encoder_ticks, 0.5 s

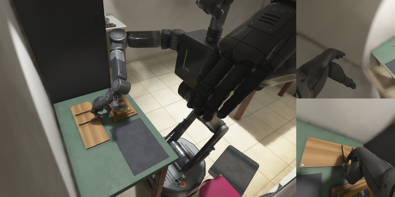R joints 90 29 -111 99 -133 80 -68, 524 -147 50, 3 -1 -100, 86 -50 4, 4, tips 18 33 106, 18 59 108, 6 45 63, -10 42 56, -22 42 51. L joints -17 138 45 60 122 -87 7, 456 400 578, 0 0 -100, -100 0 0, 96, tips 15 12 123, 21 -106 124, 4 -106 125, -13 -107 122, -28 -104 102. Torso joints 342. Base. Camera 689 528 756, -43 -63 -65, -85 52 6
3077,2378,782,3180,536,2963,1276,4,18,33,106,18,59,108,6,45,63,-10,42,56,-22,42,51,1852,3618,2556,2726,3435,1058,2122,96,15,12,123,21,-106,124,4,-106,125,-13,-107,122,-28,-104,102,342,0,0,2048

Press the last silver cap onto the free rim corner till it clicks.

3095,2633,713,3485,426,3002,1330,0,18,39,103,19,52,105,6,45,62,-11,42,56,-22,42,51,1851,3618,2555,2725,3435,1059,2122,96,15,12,123,21,-106,124,4,-106,125,-13,-107,122,-28,-104,102,342,0,0,2048
